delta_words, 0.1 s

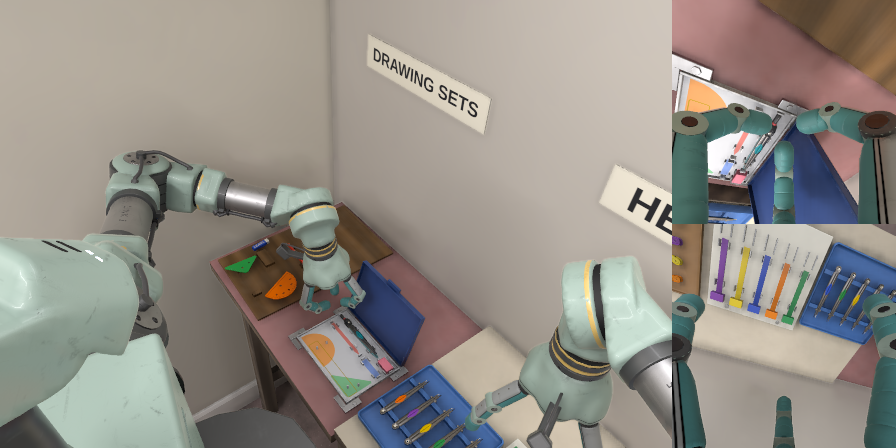R 241 610 302, 0 100 0, -41 0 91, 142, tips 0 -82 147, 71 41 147, -71 41 147. L -13 789 649, 15 99 2, -5 -1 100, 25, tips 0 21 133, 18 -10 133, -17 -10 133. Base. Camera 1505, -1 67 74, 100 2 0

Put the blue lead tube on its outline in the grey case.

L left 46 up 2 away 53 tipnear 1 ccw 12 tipleft 1 open 1t500500500i501500500m500500500 B500500500
